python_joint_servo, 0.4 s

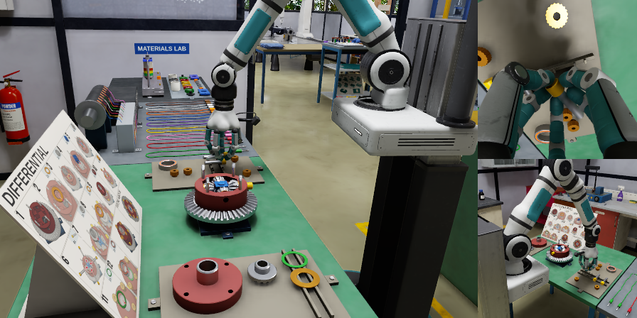R joints 8 29 118 0 32 -33, 515 -59 70, 0 0 -100, 91 42 0, 23, tips 0 -19 145, 15 -4 146, 12 15 145, -12 15 145, -14 -4 146. Torso joints 693. Base. Camera 565 1079 513, -8 -92 -37, -100 8 2
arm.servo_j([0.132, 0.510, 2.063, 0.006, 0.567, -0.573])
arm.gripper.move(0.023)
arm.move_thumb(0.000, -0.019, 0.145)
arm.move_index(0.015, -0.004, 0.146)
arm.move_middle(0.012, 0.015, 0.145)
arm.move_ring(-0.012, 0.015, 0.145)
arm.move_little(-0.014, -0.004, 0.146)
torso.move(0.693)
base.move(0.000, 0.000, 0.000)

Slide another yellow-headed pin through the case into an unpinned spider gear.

arm.servo_j([-0.011, 0.501, 2.003, 0.004, 0.637, -1.108])
arm.gripper.move(0.008)
arm.move_thumb(0.000, -0.017, 0.144)
arm.move_index(0.006, -0.004, 0.142)
arm.move_middle(0.006, 0.012, 0.143)
arm.move_ring(-0.006, 0.012, 0.142)
arm.move_little(-0.006, -0.004, 0.141)
